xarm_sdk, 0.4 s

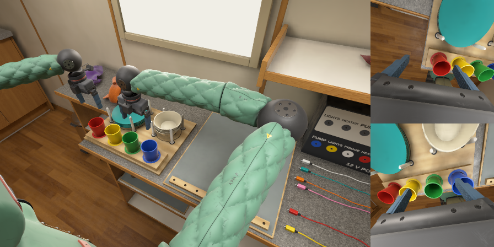R 594 173 167, 0 8 -100, 1 -100 -8, 110. L 593 438 166, 0 -9 -100, 0 -100 9, 110. Base. Camera 137 -334 765, 62 37 -69, 49 -87 -3
right.set_servo_cartesian([594.2, 173.4, 166.7, -175.2, 0.0, 0.3])
right.set_gripper_position(850)
left.set_servo_cartesian([592.7, 437.6, 166.0, 175.0, 0.0, 0.2])
left.set_gripper_position(848)
base.move(0.0, 0.0, 0.0)

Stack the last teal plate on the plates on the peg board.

finish()
